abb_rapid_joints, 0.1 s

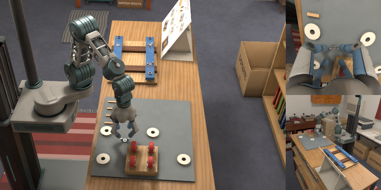R joints -31 77 8 119 0 53 -9, 425 -151 84, 0 0 -100, 80 -60 0, 54, tips 0 -36 158, 36 0 157, 0 37 158, -36 0 157. Torso joints 587. Base. Camera 514 -1280 1308, -1 75 -67, 100 3 2
MoveAbsJ [-30.6,77.1,8.0,118.8,0.2,53.0,-9.5], vmax, fine, tool0;
g_MoveTo 53.8;
Set_thumb [0.0,-36.2,157.7];
Set_index [35.9,0.0,157.4];
Set_middle [0.0,36.5,157.8];
Set_ring [-35.8,0.0,157.4];
Set_torso [587.1];
Set_base [0.0,0.0,0.0];

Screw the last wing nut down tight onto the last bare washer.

MoveAbsJ [-30.7,76.6,10.9,119.7,0.9,49.5,-6.5], vmax, fine, tool0;
g_MoveTo 38.5;
Set_thumb [0.0,-30.4,157.7];
Set_index [27.8,0.0,157.5];
Set_middle [0.0,27.4,157.8];
Set_ring [-27.7,0.0,157.5];
Set_base [-0.1,0.0,0.0];
